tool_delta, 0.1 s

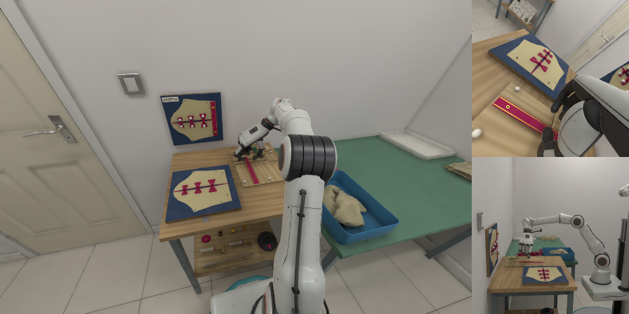R 68 498 641, -2 100 5, -98 -1 -21, 20, tips 24 37 154, 24 96 156, 9 62 105, -14 57 94, -30 56 84. Base. Head -14 37. Camera 553, 0 60 80, 100 0 0

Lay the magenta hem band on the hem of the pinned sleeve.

R494487509501500500500t500500500i499500500m500500500r500501499l500500499 B500500500
